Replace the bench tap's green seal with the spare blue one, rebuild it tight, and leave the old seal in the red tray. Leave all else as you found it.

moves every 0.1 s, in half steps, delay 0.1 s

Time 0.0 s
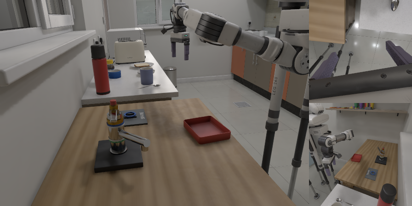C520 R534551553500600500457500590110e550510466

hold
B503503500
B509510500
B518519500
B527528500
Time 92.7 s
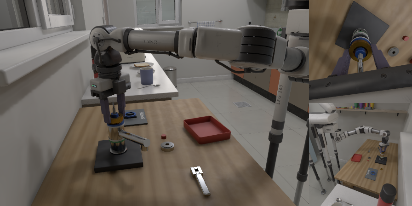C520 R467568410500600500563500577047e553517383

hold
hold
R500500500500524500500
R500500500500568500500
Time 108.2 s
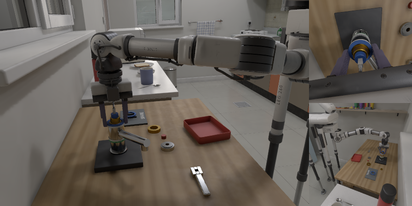C520 R467572410499600500597501525051e553521382

R500460500
R500444500
R500438500
R500422500
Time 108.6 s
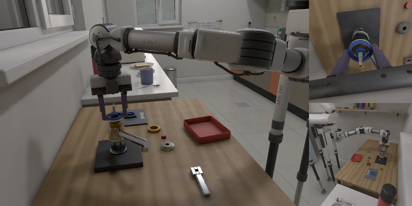C520 R467565410499600500597501525051e553518383

R514414498
R538418493
R556454488e541478460
R564498486
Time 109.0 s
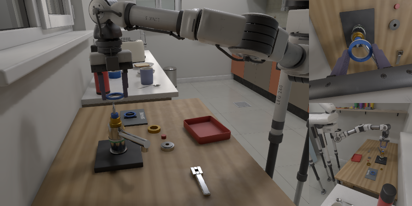C520 R471549410499600500597501525051e555510384

R568540486
R572564483
R575578485
R576582483
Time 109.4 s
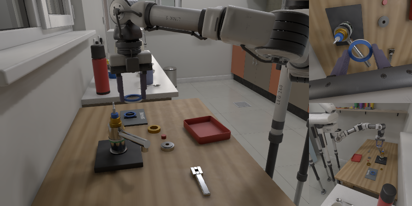C520 R484554407499600499597501525051e566511371

R575580485
R575578485
R575578485
R576580483
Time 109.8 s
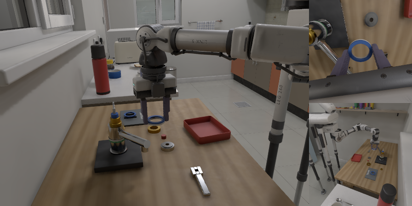C520 R502573403500600499597501525051e582518357

R573582486e558540462
R563584488
R546580490
R525566495
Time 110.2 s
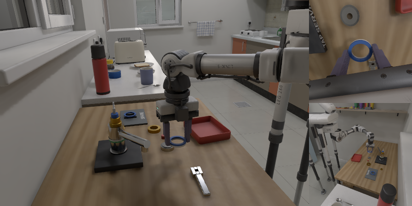C520 R515588400500600500597500525051e591525352

R510548498
R500532500
R500518500
hold
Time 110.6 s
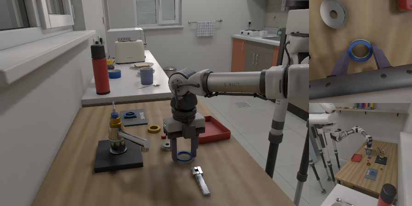C520 R518599399500600500597500525051e593529350

hold
hold
R500500500500498500515
hold
hold
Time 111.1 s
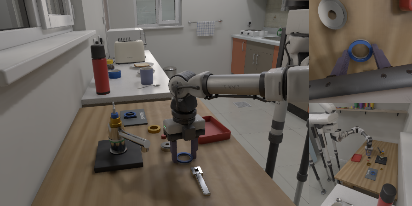C520 R518600399500600500597500526051e592530350

hold
hold
hold
R498490499
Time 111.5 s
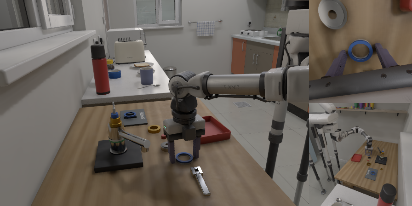C520 R518600399500600500597500526066e592530350

R498472499
R487452502500496500500
R468438506500490500500
R444430512500486500500
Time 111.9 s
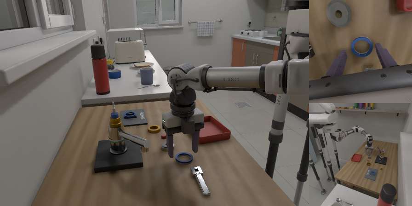C520 R515591400500600500596500529066e591525352

R429430515500484500500
R421432517500482500500
R419432517500484500500
R417432516500484500500
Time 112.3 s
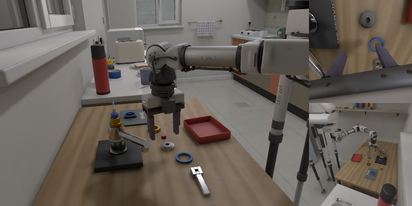C520 R502579403500600500592500539066e582521357

R417434516500484500500
R417434516499484502500
R419434517499484502500
R419434517499484502500
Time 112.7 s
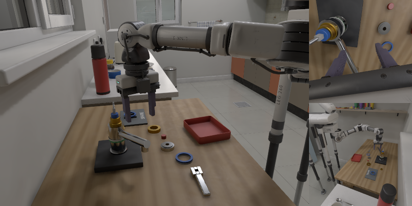C520 R485565406500600500587500549066e568515368

R422436516500484500500
R433446512500486500500
R450460510500490500500
R470476505499494502500
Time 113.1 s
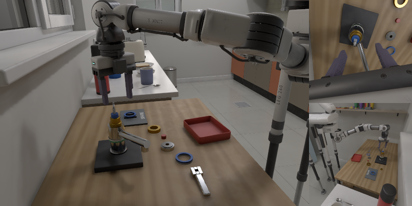C520 R470552410500600501582500558066e556511382

hold
hold
R500500500
hold
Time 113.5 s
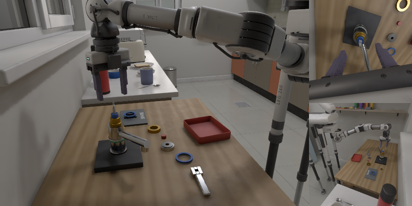C520 R468550410499600500581500559066e553511387

R497510501500498500497
R498530499500496500500
R500556500498496499500
R500580500
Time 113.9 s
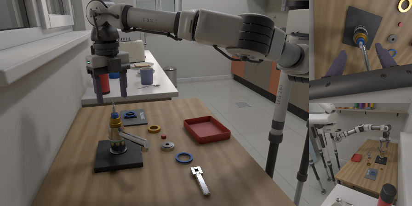C520 R467554410499600500580500561065e553512386

R499588502500498500500
R500580500
R500560500
R500540500e497524492
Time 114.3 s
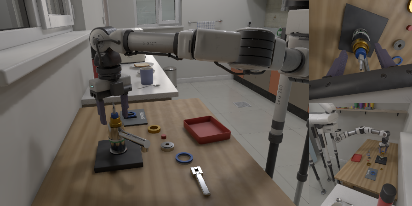C520 R467570410500600500579500562063e553518383

R500520500e498516495
R500508500
hold
hold
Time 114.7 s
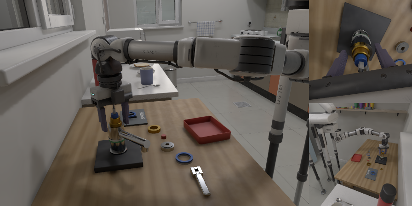C520 R467574410500600500579501562063e553522381

R500500500500500500460
R500500500500500500460
R500500500500500500460
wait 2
R500500500500500500460
R500500500500500500490
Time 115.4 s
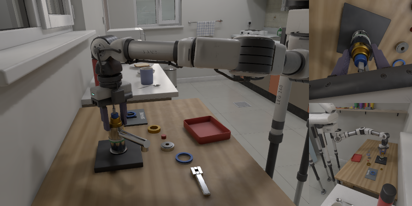C520 R467574410500600500579500562048e553522382

R500500500500500500490
R500488500500500500490
R500470500
R500450500
R500436500
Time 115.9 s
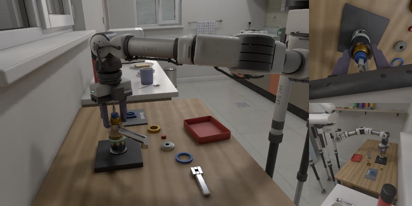C520 R467571410500600500579500562048e553521382

R500424500
R500414500
R500404496
R502396492
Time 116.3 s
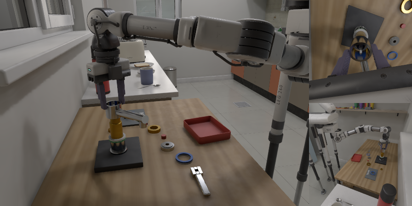C520 R467555410499600500579500561048e553514385

R505400482502500501500
R511412465504500502500
R514446451504500502500
R514492447503500504500
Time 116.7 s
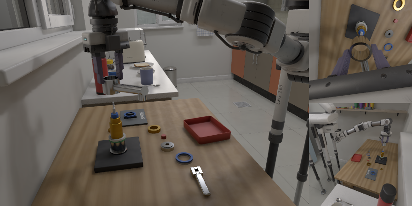C520 R469536405498600502579500561048e554506389

R515538445504500505500
R517568441
R517584437505500503500
R516588439504500505500
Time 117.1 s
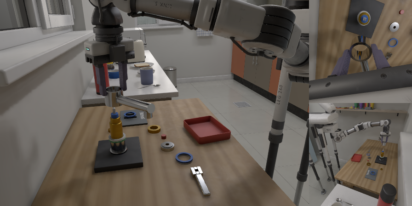C520 R472544394496600505579501561048e560508380

R518590439504500505500
R518588439505500503500
R519588438505500503500
R517588437505500503500
